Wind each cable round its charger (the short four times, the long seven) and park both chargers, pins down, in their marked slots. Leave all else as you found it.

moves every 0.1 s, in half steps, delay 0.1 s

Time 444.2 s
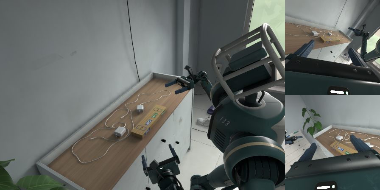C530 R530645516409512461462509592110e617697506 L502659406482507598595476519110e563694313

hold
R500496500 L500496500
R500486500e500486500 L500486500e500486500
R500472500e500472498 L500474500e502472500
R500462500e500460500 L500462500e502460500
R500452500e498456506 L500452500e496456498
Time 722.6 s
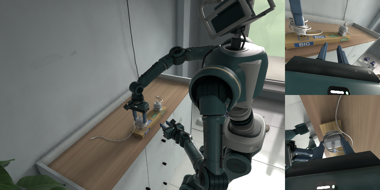C530 R482680490500600500415500553052e542599526 L518690491457517589590500544030e551660371

R498508506
R500508508
R502508508
R504508508
hold
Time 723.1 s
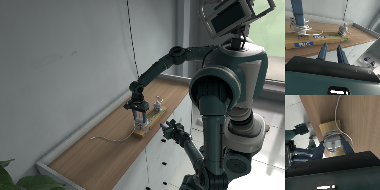C530 R482680490500600499415500553053e542599527 L518690491457517589590500544030e551660371

R506508504
hold
R508508500
hold
R506508498
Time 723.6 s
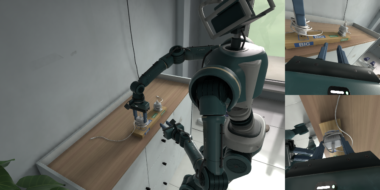C530 R483680491499600500415499553053e543598528 L518690491457517589590500544030e551660371

R504508496
R504508494
R504508492
R504508492
R504508492
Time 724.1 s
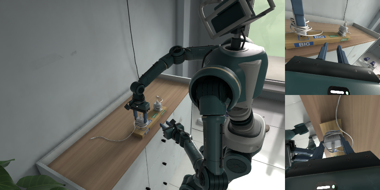C530 R483680490500600501415499553053e542598527 L518690491457517589590500544030e551660371

R502506498
R502508500
hold
hold
R504510498
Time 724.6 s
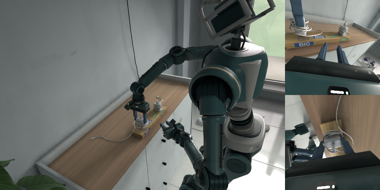C530 R483681490499600500415499553053e542598527 L518690491457517589590500544030e551660371

R502510498
hold
R504510500
R504510498500500500500
hold
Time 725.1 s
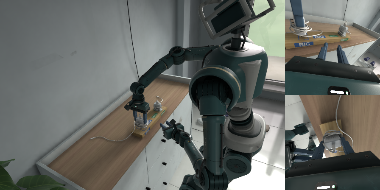C530 R483681490499600500415499553053e542599527 L518690491457517589590500544030e551660371

R500506500
R500506500500500500500
hold
R502508500
hold
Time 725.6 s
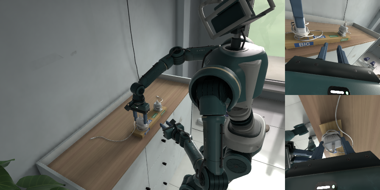C530 R483682490499600501416499554054e542599527 L518690491457517589590500544030e551660371

R502510500
hold
hold
R502510498
hold
hold
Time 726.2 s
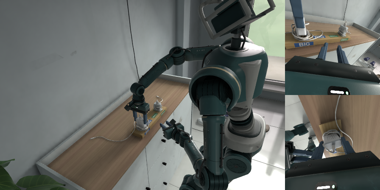C530 R483682490499600501416499554055e542599527 L518690491457517589590500544030e551660371

hold
R502508498
hold
hold
R500500500500500500500
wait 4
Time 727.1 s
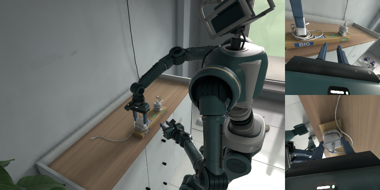C530 R483682490499600501416499554054e542599527 L518690491457517589590500544030e551660371

hold
hold
hold
hold
hold
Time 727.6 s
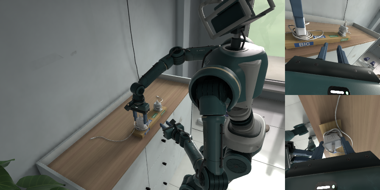C530 R483682490499600501416499554054e542599527 L518690491457517589590500544030e551660371

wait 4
R500500500
R500496500
R498494500502500504500
R498494502504498508500
R498494502505498510500
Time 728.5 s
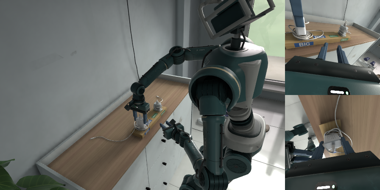C530 R483681490497600502416497553053e542598527 L518691491457517589590500544030e551660371

R498496502505500512500
R500500502507500512500
R500500502507500510500
R500498502507500510500
R498500502504500508500
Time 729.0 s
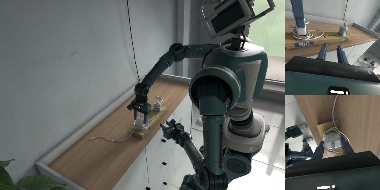C530 R482680490487599507416485552053e543594528 L518690491457517589590500544030e551660371

R500500500504500506500
R500500500e497480486
R500500500502500502500
hold
hold
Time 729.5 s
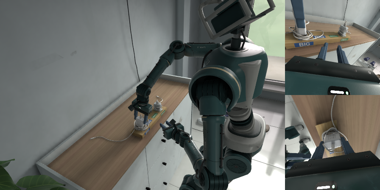C530 R482680490483598510417480552053e542591527 L518690491457517589590500544030e551660371

hold
hold
hold
hold
hold
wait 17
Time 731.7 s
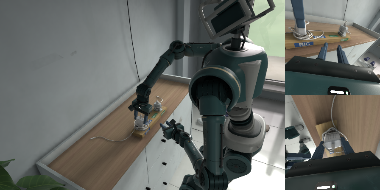C530 R482680490483598510417480552053e542591527 L518690491457517589590500544030e551660371

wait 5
R504498498e499482490
R506498498e497468476
R508498498502502498500e498466470
R510498495502502496500e499476474
R510500495500500494500e499494490
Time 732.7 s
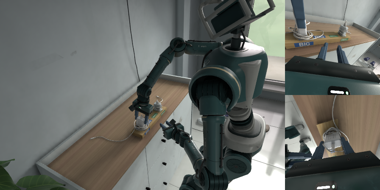C530 R484680490484598511417481552053e542585521 L518690491457517589590500544030e551660371

R506500498498500492500e498510502
R502498500495500490500e499520512
R498498502495502490500
R496498502493500488500e499530512
R494498502493500488500
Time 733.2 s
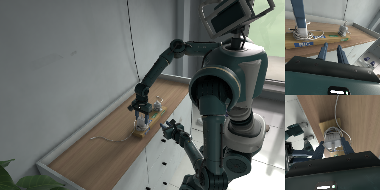C530 R484680489493600507416491553053e542590523 L518690491457517589590500544030e551660371

R494500504493500490500e501530510
R496500502494500492500
R496498502496500494500
R496498500498500496500e502516502
hold
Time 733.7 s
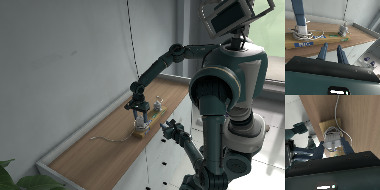C530 R483680490500600502415499553053e542596525 L518690491457517589590500544030e551660371

hold
hold
hold
hold
hold
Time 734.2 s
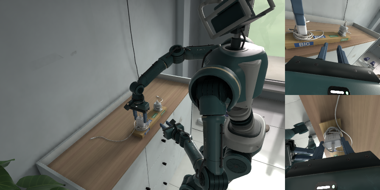C530 R483680490501600502415499553053e542596525 L518690491457517589590500544030e551660371

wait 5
R500500500
R500502500
Re500512504
R500502500
R500504500
hold
R502504500
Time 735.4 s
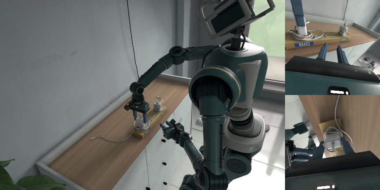C530 R483681490501600502415499553053e542598525 L518690491457517589590500544030e551660371

R502504500
R500504500
R500504500
R500504500
R500504500
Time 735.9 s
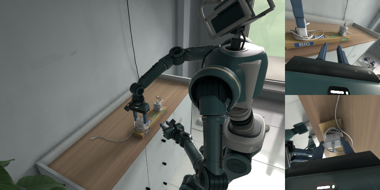C530 R483682490501600502415499553053e542599525 L518690491457517589590500544030e551660371

R500506500
R500508500
R500500500
hold
hold
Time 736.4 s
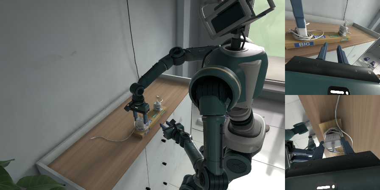C530 R483682490501600502415499553053e542599525 L518691491457517589590500544030e551660371

hold
hold
hold
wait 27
Le474496499
L500500502e452492499
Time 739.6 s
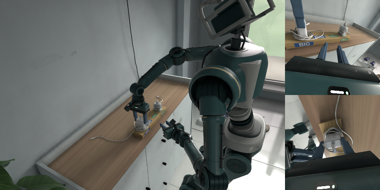C530 R483682490501600502415500553053e542599525 L518690491457517589590500544030e551660371

Le446490499
L500500500500500500540e448490501
L494500498502494500540e468496504
L484500493502486502540
L473500489504476504540
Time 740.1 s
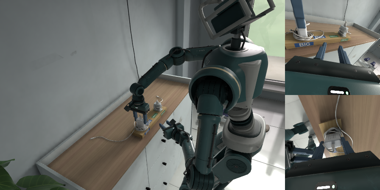C530 R483682490501600502415500553053e542599525 L518690491455517588589500545043e539658371

L465500484506466506538
L461502482506462506500e523518523
L459502482506462506500e504516528
L457500480508460506500e490516535
L459500480508460506500e486518539
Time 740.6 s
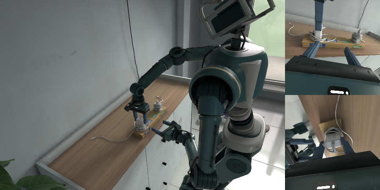C530 R483682490501600502415499553053e542599525 L508690487431510572572501569086e544662376

L455502487506468506500e486514535
L452506497502482504500e487508527
L454506501502490502500e487504517
L466504504
L480502503
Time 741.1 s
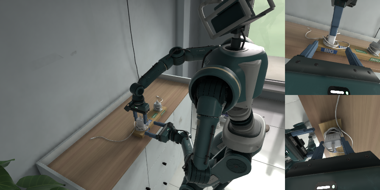C530 R483682490501600502415500553053e542599525 L496691484415503553553500585090e540665384

hold
hold
hold
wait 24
L494502502
L486502507
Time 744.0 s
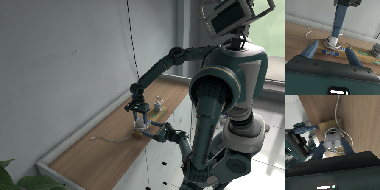C530 R483682490501600502415500553053e542599525 L494691485415503553553500585090e539665384

L481504511500502500500
L481506511
L484506507
L490504505
hold
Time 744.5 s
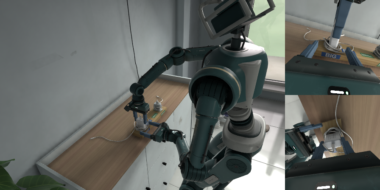C530 R483682490501600502415500553053e542599525 L490692487416503554554500584090e537665386

L498502502
hold
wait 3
L500502500
L500504500
L500506500
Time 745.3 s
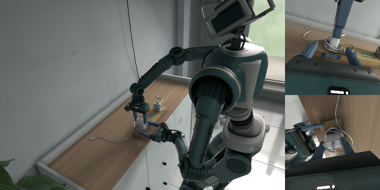C530 R483682490501600502415500553053e542599525 L489693487416503554554500584090e537665387

R500500500 L500500500
hold
hold
hold
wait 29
L504500500
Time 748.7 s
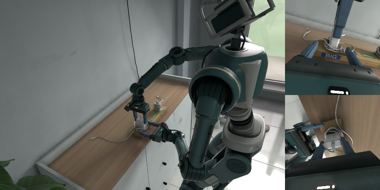C530 R483682490501600502415499553053e542599525 L489693487416503554554500584090e537665387

L506498500498500498500
L508498498
L508498496
L508500494
L506502496
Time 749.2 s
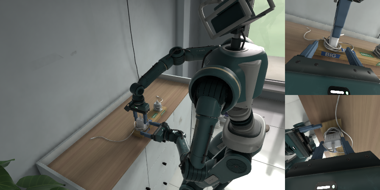C530 R483682490501600502415499553053e542599525 L491692487416504554554500584090e538665386

L502504498
L500504500
L500504500
L500504500
L500504500
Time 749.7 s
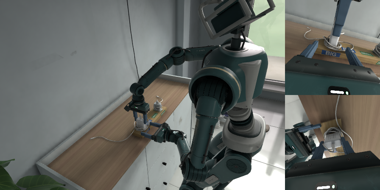C530 R483682490501600502415499553053e542599525 L491693486416504554554500584090e538665386

L500500500
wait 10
R500500500
hold
hold
L498500500
L494500502
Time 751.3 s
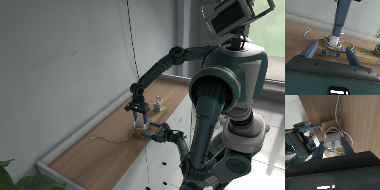C530 R483682490501600502415499553053e542599525 L491693486416504554554500584090e538665386

L492500504502498502500
L490500507
L490500507
L490500507
L490500507
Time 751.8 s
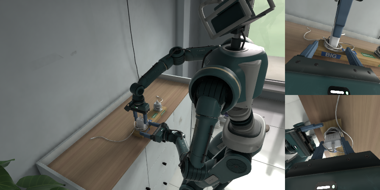C530 R483682490501600502415499553053e542599525 L489693488415503553553500585090e537666388

L490500507
L490500507
L490500507
L488500507
L500500500
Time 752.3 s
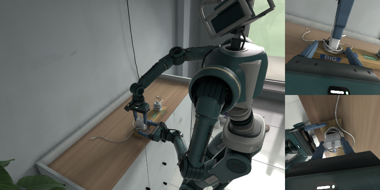C530 R483682490501600502415499553053e542599525 L487693489415503553553500585090e537666389

hold
hold
hold
hold
hold
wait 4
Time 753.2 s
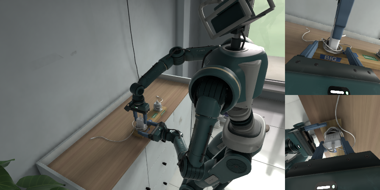C530 R483682490501600502415499553053e542599525 L487693489415503553553500585090e537666389

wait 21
L500500500498500500500
L498498500494502498500
L496498500494502496500
L494500502
L492500506
L490500507
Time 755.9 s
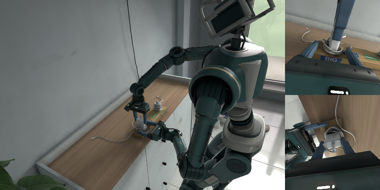C530 R483682490501600502415499553053e542599525 L486693489416506554554502584090e536666388

L490500507
L490500507
L490500507
L490502505
L490500507
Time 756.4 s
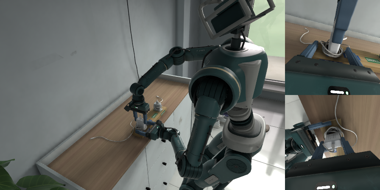C530 R483682490501600502415499553053e542599525 L483693491416506554554502584090e535666390

L490500507
L492500504
L496500502
L500500500
hold
hold
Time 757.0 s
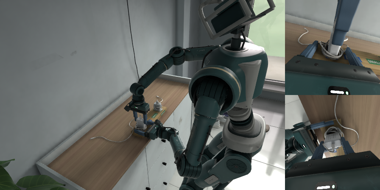C530 R483682490501600502415499553053e542599525 L482693492416506554554502584090e534666391

hold
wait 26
R500498500 L500500500498500502490
L500500500498500502482
R500498500
hold
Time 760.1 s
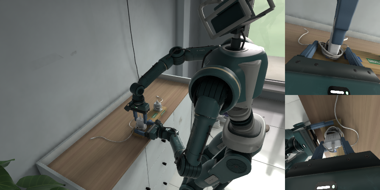C530 R483682490501600502415499553053e542598525 L482693492416506554554503584090e534666391

hold
hold
hold
L500500500500498500492
hold
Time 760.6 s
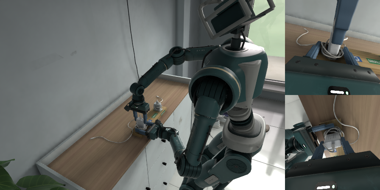C530 R483681490501600502415499553053e542598525 L482693492416506554554503584068e534666391

L502500502
hold
L502500500500500500492
L500500500
L500500502500502500494
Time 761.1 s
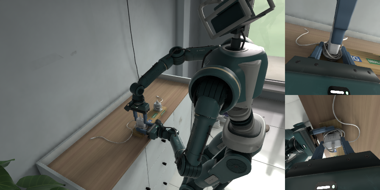C530 R483681490501600502415499553053e542598525 L482693492415506553553503585056e535666392

L502500504
hold
L502500502500500500495
hold
hold
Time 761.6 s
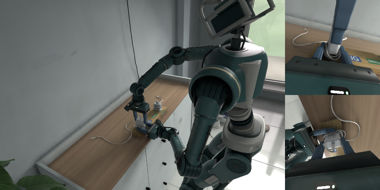C530 R483681490501600502415499553053e542598525 L482693492415506553553503585047e535666392

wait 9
L504500502
L506500500
L508500500
L508500498
L510500497
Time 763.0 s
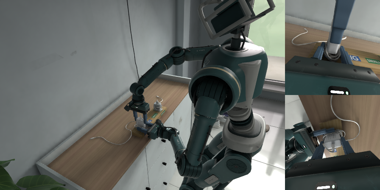C530 R483681490501600502415499553053e542598525 L483693493416506553553503584047e535666392

L510500495
L508500498
L506500498
hold
hold
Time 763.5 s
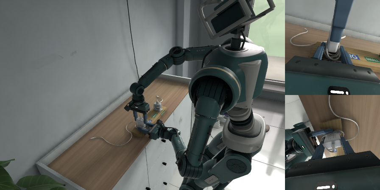C530 R483681490501600502415499553053e542598525 L484693492416506553553503584047e536666391

hold
hold
hold
hold
hold
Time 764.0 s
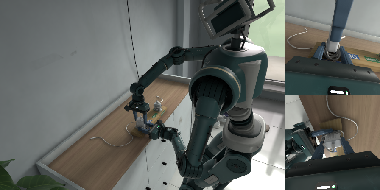C530 R483681490501600502415499553053e542598525 L484693492416506553554503584047e536666391

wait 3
L500500498
hold
L498500498
L498500500
R500502500
hold
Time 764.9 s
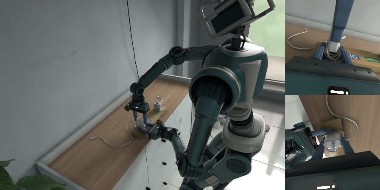C530 R483681490501600502415499553053e542598525 L484693492416506553554503584047e535666391

R500504500
R500504500
R500506500
R500506500
R500506500
R500500500
hold
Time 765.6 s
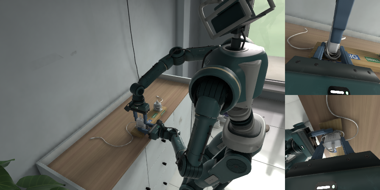C530 R483682490500600502415499553053e542599525 L484693492416506553554503584047e535666391

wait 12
R500502500
R500504500
hold
hold
hold
L496500496
L494500494
L492500498502500498500
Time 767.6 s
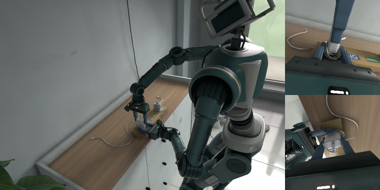C530 R483682490500600502415499553053e542599525 L484693491416506553554503584047e535666391

L492500502
L494500504
L496500506
L500500506
L504500506
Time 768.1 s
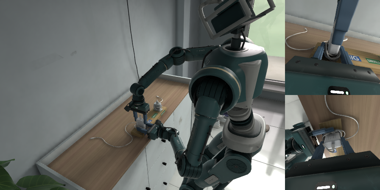C530 R483682490500600502416499553053e542599525 L482693492416506553554502584047e535666391

R500504500 L508502504
L510502501
R500502500 L510502497
L510500495
L510500495
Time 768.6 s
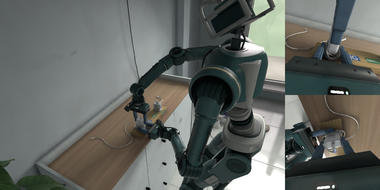C530 R483682490501600502415499553053e542599525 L483693492416506553553502585047e536666391

L506502496
L502502494
L498502496
L494500498
L492500498
